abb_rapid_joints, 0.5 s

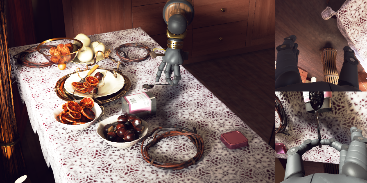R joints -16 62 109 54 -69 155, 441 -481 97, 25 -1 -97, -71 -68 -18, 1, tips 0 -13 130, 23 83 143, 0 6 130, -23 91 139. L joints 50 0 59 0 -109 90, 699 237 195, 0 0 -100, 0 -100 0, 126, tips 0 76 145, 23 -74 147, 0 -74 147, -23 -74 147. Torso joints 796. Camera 1909 54 931, -79 -37 -48, -41 91 -2
T_ROB_R: MoveAbsJ [-16.4,62.2,109.3,53.9,-69.5,155.5], vmax, fine, tool0;
T_ROB_R: g_MoveTo 1.0;
T_ROB_R: Set_thumb [0.0,-12.7,129.6];
T_ROB_R: Set_index [23.0,83.0,142.8];
T_ROB_R: Set_middle [0.0,6.0,130.2];
T_ROB_R: Set_ring [-23.0,91.2,138.5];
T_ROB_L: MoveAbsJ [50.4,0.1,59.0,0.0,-109.4,90.0], vmax, fine, tool0;
T_ROB_L: g_MoveTo 126.1;
T_ROB_L: Set_thumb [0.0,75.8,144.9];
T_ROB_L: Set_index [23.0,-74.1,146.5];
T_ROB_L: Set_middle [0.0,-74.1,146.5];
T_ROB_L: Set_ring [-23.0,-74.1,146.5];
Set_torso [796.4];

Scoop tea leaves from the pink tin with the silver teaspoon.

T_ROB_R: MoveAbsJ [2.1,52.3,90.2,50.1,-76.0,145.0], vmax, fine, tool0;
T_ROB_R: g_MoveTo 0.0;
T_ROB_R: Set_thumb [0.0,-9.1,127.4];
T_ROB_R: Set_index [23.0,82.7,142.9];
T_ROB_R: Set_middle [0.0,0.8,127.5];
T_ROB_R: Set_ring [-23.0,91.1,138.9];
T_ROB_L: MoveAbsJ [50.3,0.0,59.1,0.0,-109.4,90.0], vmax, fine, tool0;
